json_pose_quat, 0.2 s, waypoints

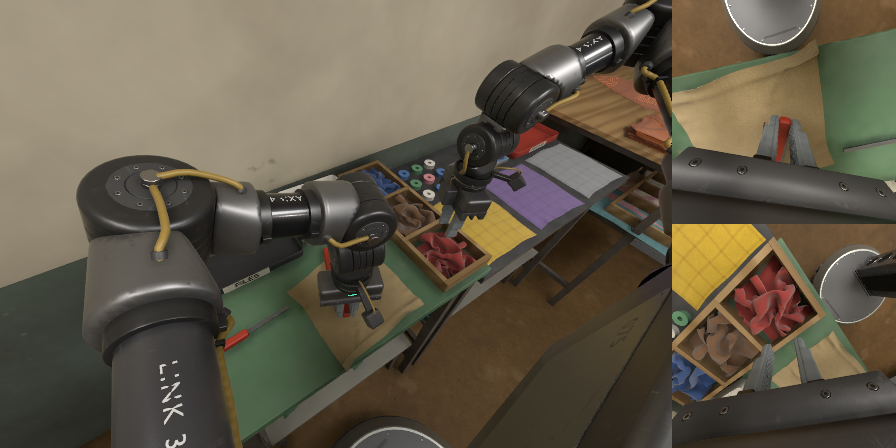R 389 -301 142, -1 0 -100, -87 50 0, 29. L 396 -33 47, 0 -1 -100, 47 88 -1, 15. Base. Camera 198 175 615, 52 -43 -74, -60 -80 5
{"right": {"position": [0.389, -0.301, 0.142], "rotation": [0.003, 0.501, -0.865, 0.000], "gripper": 0.029}, "left": {"position": [0.396, -0.033, 0.047], "rotation": [0.001, 0.244, 0.970, -0.003], "gripper": 0.015}, "base": [0.000, 0.000, 0.000]}

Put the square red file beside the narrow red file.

{"left": {"position": [0.399, -0.016, 0.048], "rotation": [0.001, 0.280, 0.960, -0.002], "gripper": 0.007}}
